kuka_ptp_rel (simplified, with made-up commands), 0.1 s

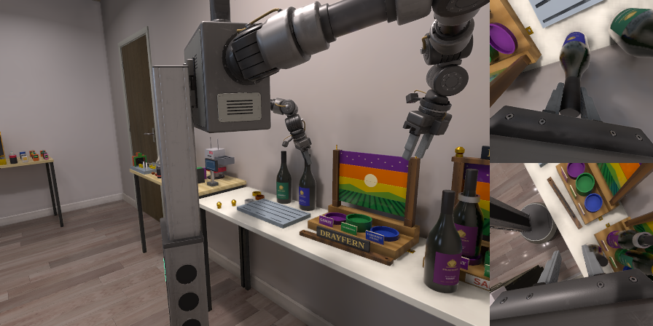R joints 111 48 -125 105 -53 22 -127, 506 -293 391, -4 34 -94, 99 10 0, 40. L joints 69 55 -86 95 -58 -21 111, 565 388 249, 34 -6 -94, 19 98 0, 29. Torso joints 911. Base. Camera -182 -925 542, 29 94 -19, 95 -31 -4

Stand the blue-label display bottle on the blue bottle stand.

R: PTP_REL {A1 0.04, A2 0.11, A3 -0.01, A4 0.12, A5 0.00, A6 -0.05, A7 -0.01}
L: PTP_REL {A1 1.00, A2 0.35, A3 0.47, A4 1.07, A5 -1.62, A6 0.20, A7 1.09}
L: GRIP(23.1)
